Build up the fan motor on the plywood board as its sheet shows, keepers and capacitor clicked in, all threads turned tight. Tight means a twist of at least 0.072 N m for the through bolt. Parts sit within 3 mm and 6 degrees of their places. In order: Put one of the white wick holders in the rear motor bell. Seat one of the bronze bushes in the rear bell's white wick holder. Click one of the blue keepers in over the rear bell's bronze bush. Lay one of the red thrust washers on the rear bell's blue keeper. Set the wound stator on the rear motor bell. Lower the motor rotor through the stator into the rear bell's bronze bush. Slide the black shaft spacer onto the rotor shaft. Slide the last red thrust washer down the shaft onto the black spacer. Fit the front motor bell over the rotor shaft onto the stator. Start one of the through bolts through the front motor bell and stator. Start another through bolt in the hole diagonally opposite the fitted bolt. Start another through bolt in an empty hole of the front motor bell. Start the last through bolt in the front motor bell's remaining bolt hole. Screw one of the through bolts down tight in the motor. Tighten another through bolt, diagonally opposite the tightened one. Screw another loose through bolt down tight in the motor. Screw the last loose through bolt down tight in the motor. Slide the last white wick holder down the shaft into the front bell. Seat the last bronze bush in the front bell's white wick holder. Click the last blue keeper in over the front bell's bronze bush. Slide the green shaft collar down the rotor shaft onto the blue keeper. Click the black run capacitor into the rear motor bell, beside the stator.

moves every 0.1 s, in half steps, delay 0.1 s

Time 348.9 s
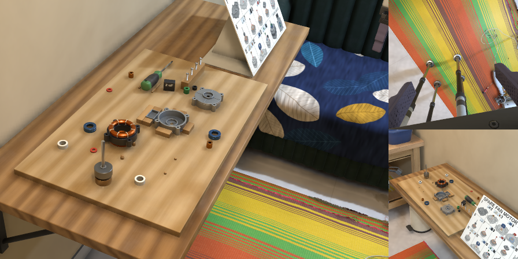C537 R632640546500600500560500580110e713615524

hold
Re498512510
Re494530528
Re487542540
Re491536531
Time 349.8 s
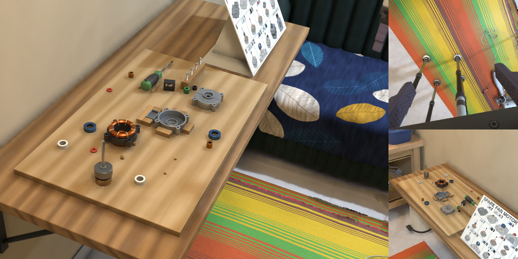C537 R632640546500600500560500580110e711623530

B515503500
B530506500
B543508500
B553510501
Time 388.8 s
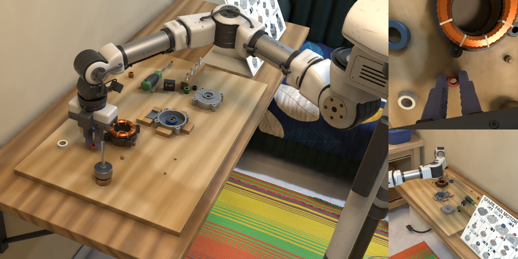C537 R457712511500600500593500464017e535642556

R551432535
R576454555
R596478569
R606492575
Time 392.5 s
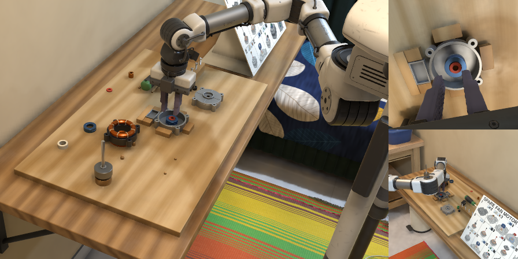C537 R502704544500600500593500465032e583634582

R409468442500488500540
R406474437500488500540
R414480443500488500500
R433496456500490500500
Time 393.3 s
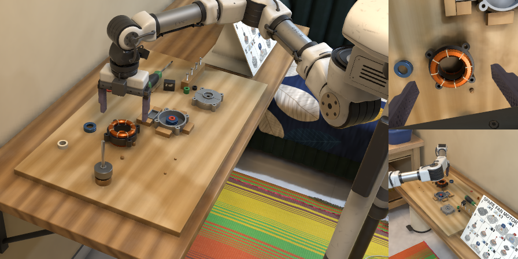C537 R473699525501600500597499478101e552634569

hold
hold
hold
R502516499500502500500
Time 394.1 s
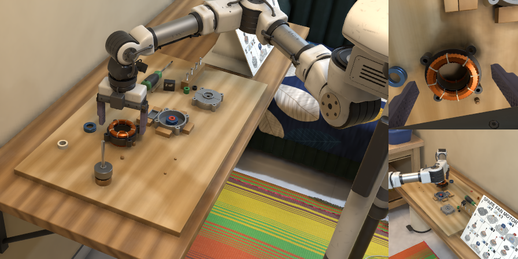C537 R473708525500600500597500476101e551638569

R501528502
R501520502
hold
hold
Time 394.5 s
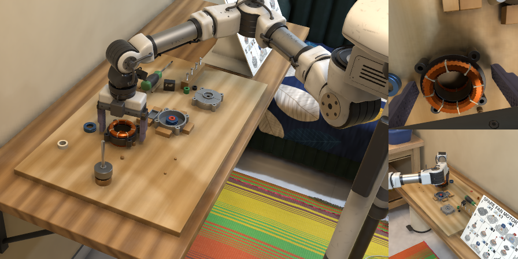C537 R473713525500600500597500476101e551641569

R500498500500500500460
R500498500500500500460
R500500500500500500460
R500500500500500500460
R500500500500500500460
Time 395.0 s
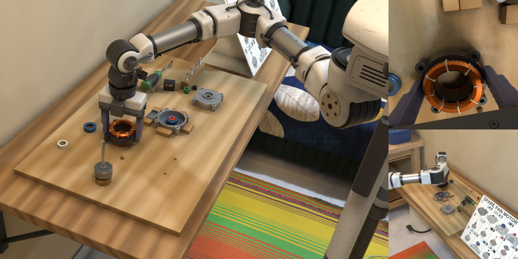C537 R473713525500600500597500476080e551641569

R500500500500500500490
R500500500500500500490
R500500500500500500490
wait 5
R500482500
R502460499
R507440505
R520434511501502502500
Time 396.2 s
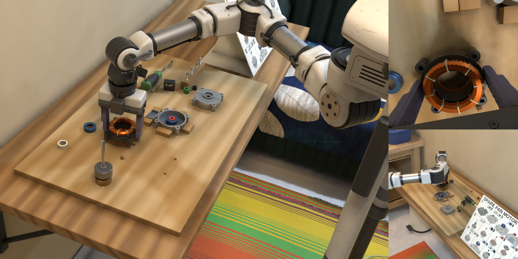C537 R473710525501600500597499476080e551639569

R544444528500506500500
R569460543500510500500e575482538
R587474558500512500500
R593484562500512500500
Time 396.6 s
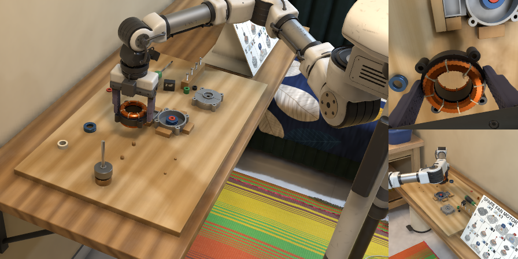C537 R481699530500600500596500473080e561634574

R585492555499512498500
R573498546499512498500
R554510533500508500500
R536522523500504500500
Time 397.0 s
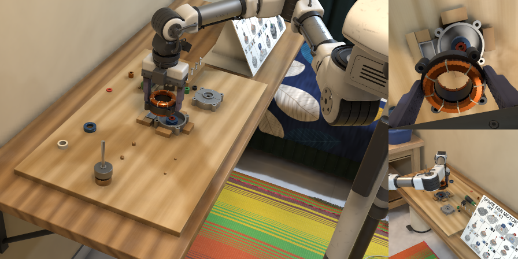C537 R499698542500600500593500464080e581632581

R519530512
R508532507
R504520502
hold
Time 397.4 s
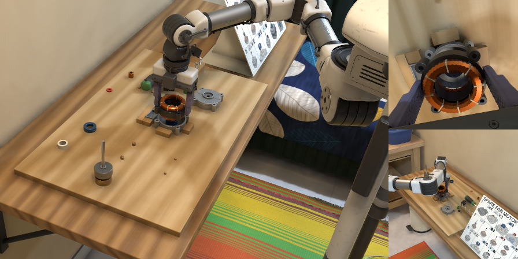C537 R504704545500600500593500463080e587635582

hold
hold
hold
R500504500
R500510500500502500500
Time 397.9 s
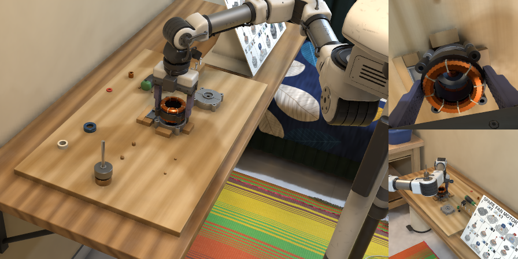C537 R504705545500600500593500463080e587635583

R500512500
R500508500
R500504500
R500502500
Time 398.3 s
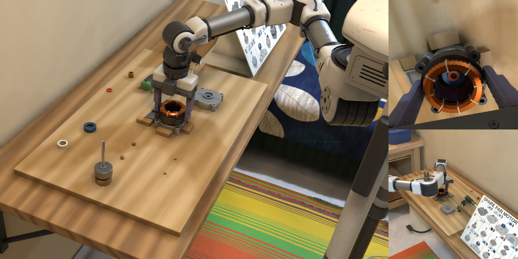C537 R504708545500600500592500462080e586637583

hold
hold
R502496499
hold
hold
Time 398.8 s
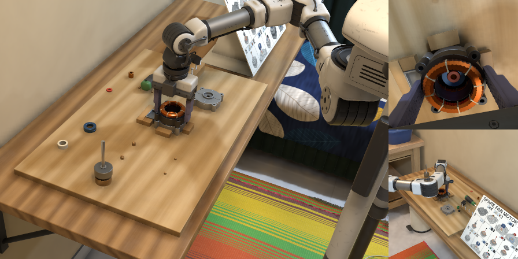C537 R504709545500600500592500462080e586637583

R500502500
R500506500500498500500
R499504498
hold
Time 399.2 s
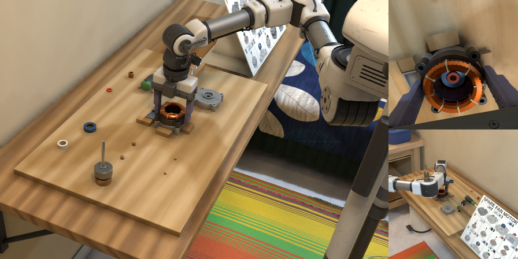C537 R504710545500600500593500462080e586638583

hold
R500496500
hold
hold
hold
R500500500500500500512
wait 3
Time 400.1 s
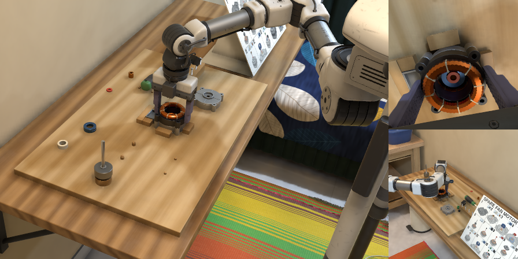C537 R504710545500600500593500463080e586638583

hold
hold
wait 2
R500482500
R500462500
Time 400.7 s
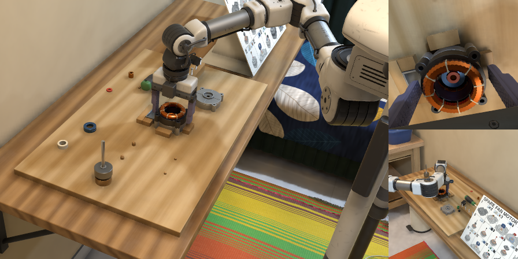C537 R504710545500600500593500463092e586638583

R497444495
R493438488500500500460
R484442472500500500460
R473452453500500500460
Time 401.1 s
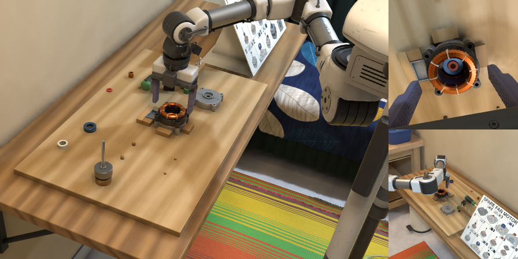C537 R504699544500600500593500463092e586632582

R457462430500500500460
R446466411500500500460
R440468401500500500460
R438468397
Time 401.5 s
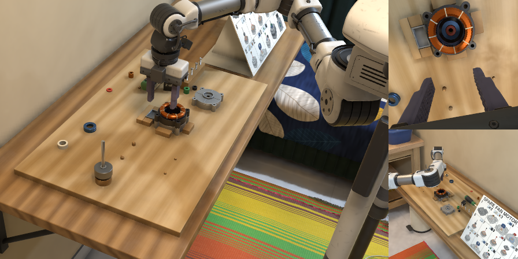C537 R496691531500600500593500463052e573627577

R435468396500498500500
R436468398
R438468397
R439470399
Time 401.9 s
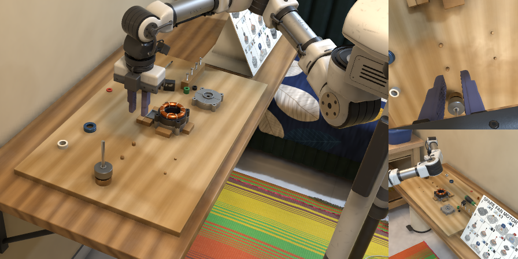C537 R482684509501600500593500463022e553623566

R445474409
R453482423
R465498444
R475514461
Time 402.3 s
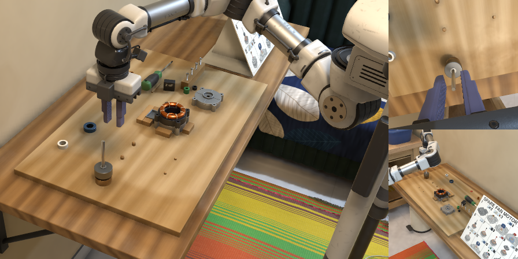C537 R471678490501600500593499464022e537622551

R486530476
R493536488
R498524497
R499508498
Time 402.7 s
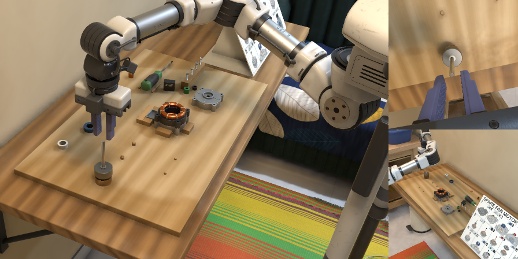C537 R467683484501600500593500463022e532624547

hold
hold
R500518500
R498536501
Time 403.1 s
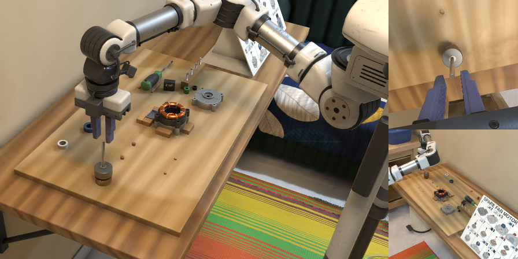C537 R467685483500600500593500464022e532625547

R499548503501500502500
R498548501
R499544503
R498540501
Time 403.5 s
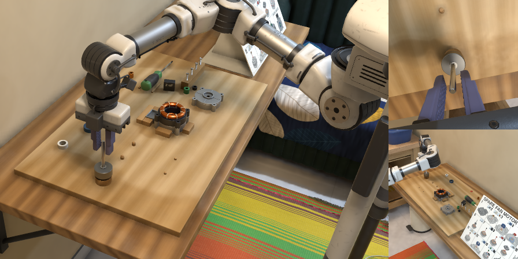C537 R467694484500600501593501463022e531629547

R500534500
R502530499
R500518500
hold
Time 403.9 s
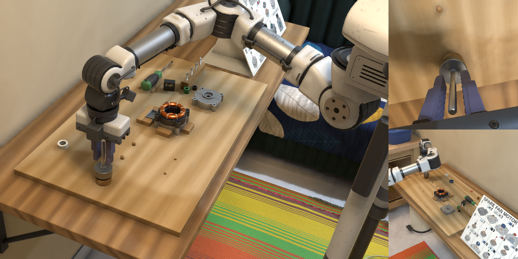C537 R467701484500600500593501464022e531632548

hold
R500498500500498500478
hold
R500500500
hold
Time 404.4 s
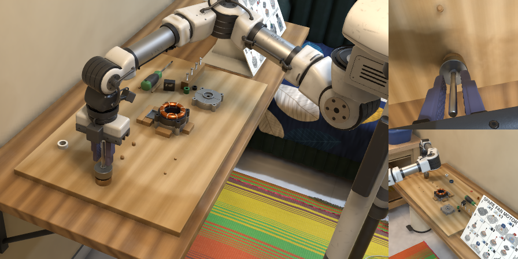C537 R467702484500600500593501464022e531633548

hold
hold
hold
hold
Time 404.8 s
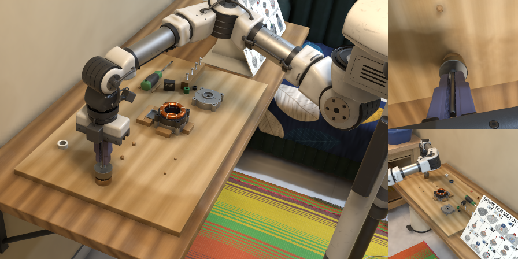C537 R467702484500600500593500464008e531633548

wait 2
R500478500
R501454502
R506436510
R516434523
